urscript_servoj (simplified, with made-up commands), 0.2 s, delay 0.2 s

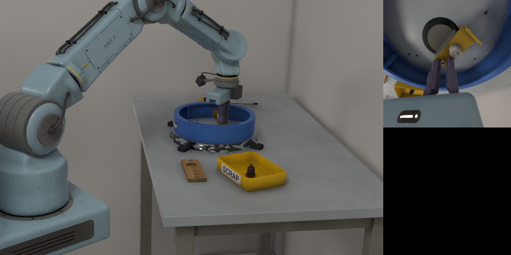R joints -15 54 -16 70 -3 69 50, 695 83 65, -1 0 -100, 95 32 -1, 13. Torso joints 459. Camera -506 -1114 609, 63 70 -32, 75 -66 3
servoj([-0.2692, 0.9489, -0.2785, 1.2155, -0.0570, 1.1982, 0.8706])
rq_move(208)
set_torso([0.459])

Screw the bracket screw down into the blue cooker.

servoj([-0.1536, 0.9226, -0.0373, 1.2392, -0.2706, 1.1556, 0.0826])
